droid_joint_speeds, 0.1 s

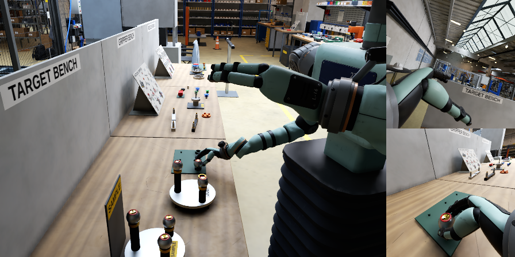R joints -26 16 1 102 -29 -44 148, 312 -446 37, 78 2 -62, 2 -100 0, 32, tips 13 16 105, 20 60 106, 6 61 106. L joints 28 65 1 110 114 -39 53, 482 240 569, 19 -95 -23, -92 -10 -38, 81, tips 13 10 103, 18 -89 104, 3 -89 105. Torso joints 457. Base. Camera 677 619 672, -28 -88 -39, -96 29 2

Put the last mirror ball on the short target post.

[-0.04, 0.00, -0.01, 0.30, 0.26, -0.24, -0.18, 0.78, -0.001, 0.014, -0.003, 0.000, -0.013, -0.001, 0.000, -0.023, -0.013, 0.00, 0.00, 0.00, 0.00, 0.01, 0.00, -0.01, 0.00, 0.000, 0.000, 0.000, 0.000, 0.000, 0.000, 0.000, 0.000, 0.000, 0.000, 0.000, 0.000, 0.00]
